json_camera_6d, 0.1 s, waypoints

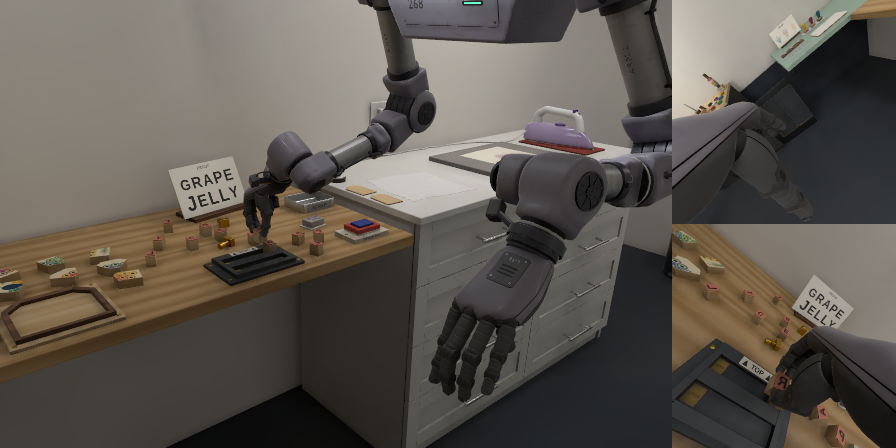R -176 11 1315, -1 94 35, -63 -27 72, 21, tips 15 28 124, 22 64 126, 5 65 125, -12 41 57, -27 39 52. L 165 158 666, -1 94 35, 79 -20 58, 96, tips 15 12 123, 26 -105 124, 5 -106 125, -16 -106 122, -40 -102 103. Base. Camera 544, 1 -94 -35
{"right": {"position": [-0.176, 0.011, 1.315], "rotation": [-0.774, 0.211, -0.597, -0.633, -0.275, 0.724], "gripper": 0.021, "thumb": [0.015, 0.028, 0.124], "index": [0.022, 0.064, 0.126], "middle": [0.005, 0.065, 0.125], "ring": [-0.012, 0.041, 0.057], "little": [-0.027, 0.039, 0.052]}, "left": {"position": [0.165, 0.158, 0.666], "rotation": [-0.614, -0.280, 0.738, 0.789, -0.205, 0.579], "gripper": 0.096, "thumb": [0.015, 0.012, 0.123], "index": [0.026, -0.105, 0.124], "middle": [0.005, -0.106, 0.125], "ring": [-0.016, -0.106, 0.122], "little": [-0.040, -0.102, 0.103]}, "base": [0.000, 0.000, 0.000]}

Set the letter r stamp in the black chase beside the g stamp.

{"right": {"position": [-0.176, 0.013, 1.315], "rotation": [-0.778, 0.210, -0.592, -0.628, -0.276, 0.728], "gripper": 0.007, "thumb": [0.017, 0.046, 0.119], "index": [0.021, 0.054, 0.123], "middle": [0.005, 0.057, 0.122], "ring": [-0.012, 0.042, 0.056], "little": [-0.027, 0.040, 0.051]}, "left": {"position": [0.164, 0.158, 0.667], "rotation": [-0.615, -0.280, 0.737, 0.789, -0.204, 0.580], "gripper": 0.096, "thumb": [0.015, 0.012, 0.123], "index": [0.026, -0.105, 0.124], "middle": [0.005, -0.106, 0.125], "ring": [-0.016, -0.106, 0.122], "little": [-0.040, -0.102, 0.103]}, "base": [0.000, 0.000, 0.000]}
